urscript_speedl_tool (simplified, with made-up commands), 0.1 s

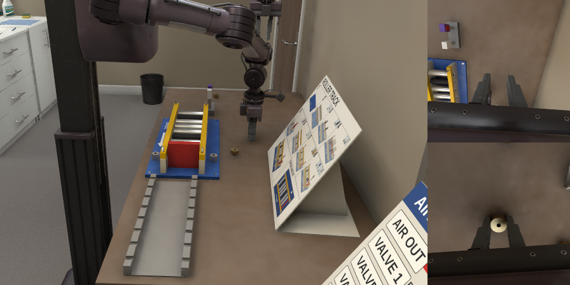R 146 569 1308, 0 100 0, -1 0 -100, 24. L 187 274 1534, 0 100 0, 100 0 -1, 26. Base. Camera 573, 1 42 91, 100 -3 0

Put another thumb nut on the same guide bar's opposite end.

right: speedl(in_tool([0.001, -0.004, -0.060, 0.00, 0.00, 0.00]), a=5)
right: rq_move(254)
left: speedl(in_tool([-0.041, 0.016, 0.045, 0.00, 0.00, 0.00]), a=5)
left: rq_move(194)
set_base([0.000, 0.000, 0.00])
